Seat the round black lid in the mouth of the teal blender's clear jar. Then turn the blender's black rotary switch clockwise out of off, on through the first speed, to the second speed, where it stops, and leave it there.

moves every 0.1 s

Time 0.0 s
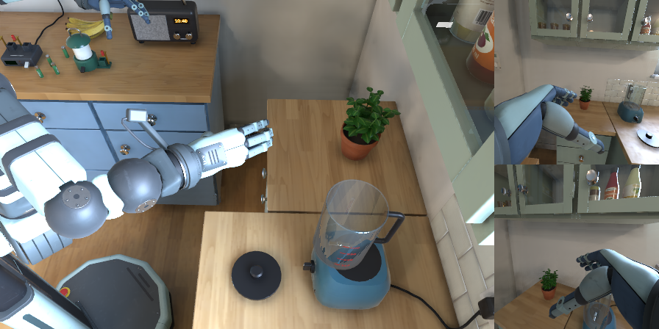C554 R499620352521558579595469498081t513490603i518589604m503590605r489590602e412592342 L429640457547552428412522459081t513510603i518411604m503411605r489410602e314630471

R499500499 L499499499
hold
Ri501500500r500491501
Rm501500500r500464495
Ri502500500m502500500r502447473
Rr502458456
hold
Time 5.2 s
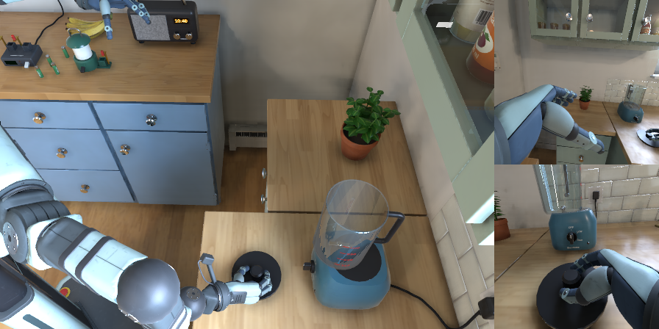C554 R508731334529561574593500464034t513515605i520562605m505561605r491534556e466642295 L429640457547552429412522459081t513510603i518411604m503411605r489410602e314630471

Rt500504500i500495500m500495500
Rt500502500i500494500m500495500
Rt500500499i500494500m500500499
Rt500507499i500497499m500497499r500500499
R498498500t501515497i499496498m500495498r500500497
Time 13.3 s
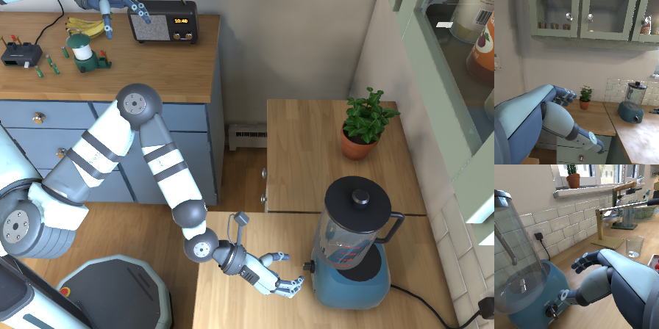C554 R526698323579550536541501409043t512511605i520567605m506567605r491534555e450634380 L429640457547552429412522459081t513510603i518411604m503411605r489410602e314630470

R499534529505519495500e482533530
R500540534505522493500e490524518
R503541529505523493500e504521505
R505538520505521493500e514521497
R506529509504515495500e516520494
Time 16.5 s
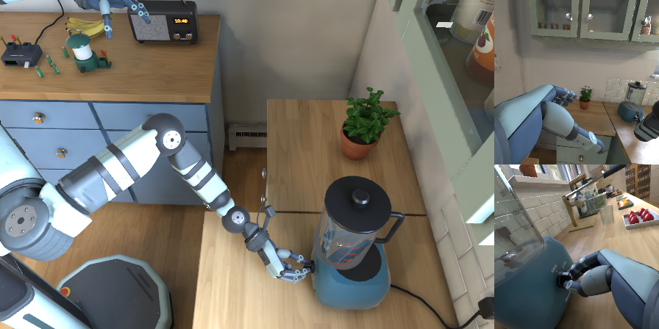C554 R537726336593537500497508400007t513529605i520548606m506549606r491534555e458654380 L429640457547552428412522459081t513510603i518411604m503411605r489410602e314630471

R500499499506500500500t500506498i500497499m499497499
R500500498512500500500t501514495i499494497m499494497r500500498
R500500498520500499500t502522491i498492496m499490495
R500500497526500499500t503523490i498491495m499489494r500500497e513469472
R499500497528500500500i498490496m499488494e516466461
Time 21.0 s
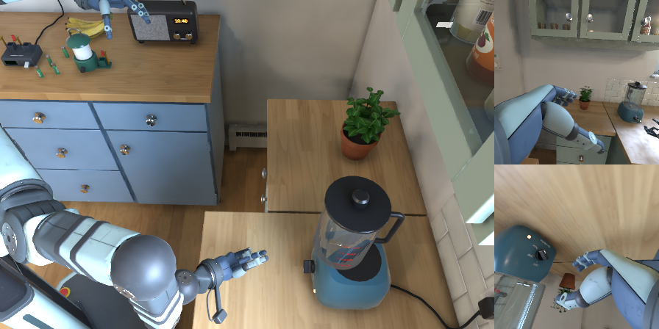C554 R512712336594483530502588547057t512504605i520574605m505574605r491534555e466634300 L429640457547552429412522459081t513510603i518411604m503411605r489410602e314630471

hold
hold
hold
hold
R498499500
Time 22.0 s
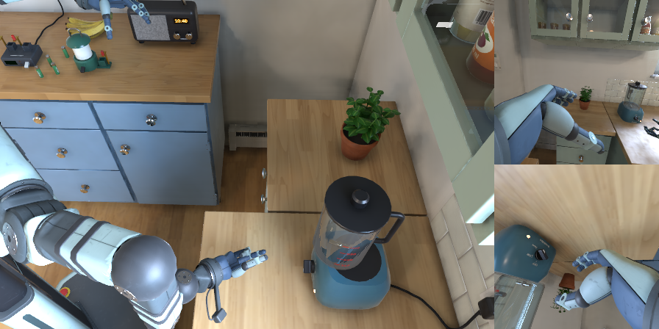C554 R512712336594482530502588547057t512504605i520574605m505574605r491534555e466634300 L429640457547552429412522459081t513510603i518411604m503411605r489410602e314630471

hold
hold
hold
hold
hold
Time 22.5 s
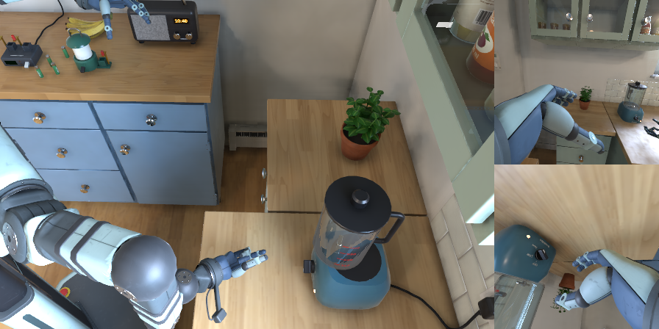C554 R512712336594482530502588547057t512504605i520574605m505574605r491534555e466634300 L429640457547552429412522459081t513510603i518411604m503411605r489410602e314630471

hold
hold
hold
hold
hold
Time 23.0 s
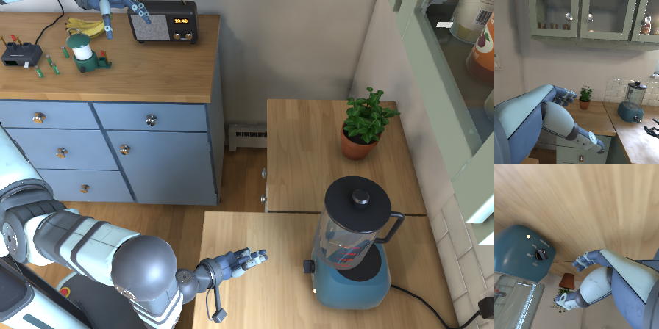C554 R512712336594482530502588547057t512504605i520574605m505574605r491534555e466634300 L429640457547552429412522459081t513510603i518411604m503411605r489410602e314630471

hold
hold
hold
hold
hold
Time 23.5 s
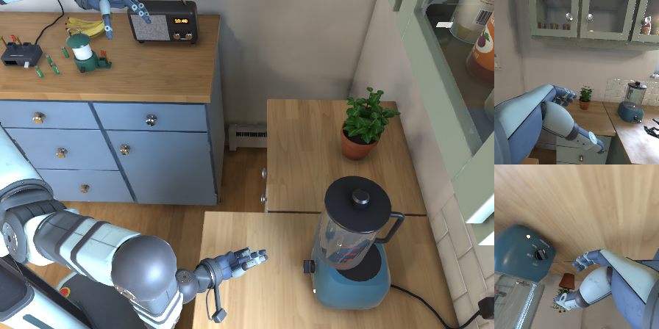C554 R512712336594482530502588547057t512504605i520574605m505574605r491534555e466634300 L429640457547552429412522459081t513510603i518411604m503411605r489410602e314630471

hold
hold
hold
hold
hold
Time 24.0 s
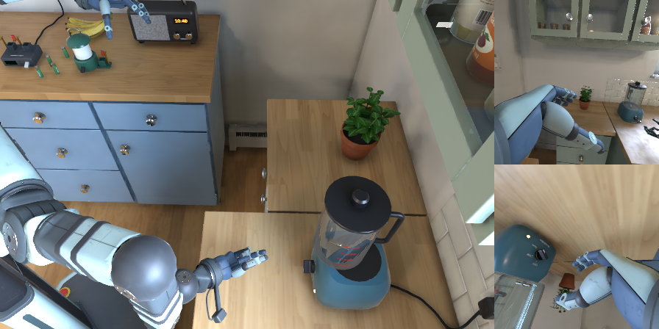C554 R512712336594482530502588547057t512504605i520574605m505574605r491534555e466634300 L429640457547552429412522459081t513510603i518411604m503411605r489410602e314630471

hold
hold
hold
hold
hold
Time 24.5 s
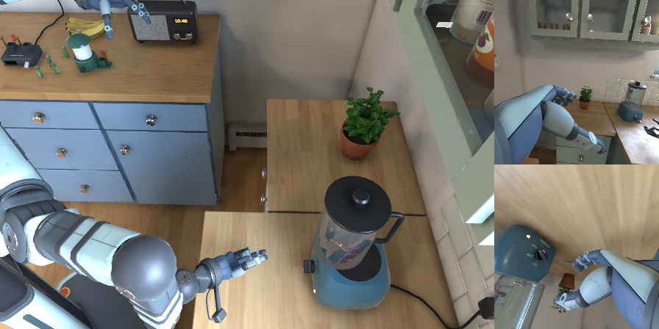C554 R512712336594482530502588547057t512504605i520574605m505574605r491534555e466634300 L429640457547552429412522459081t513510603i518411604m503411605r489410602e314630471

done
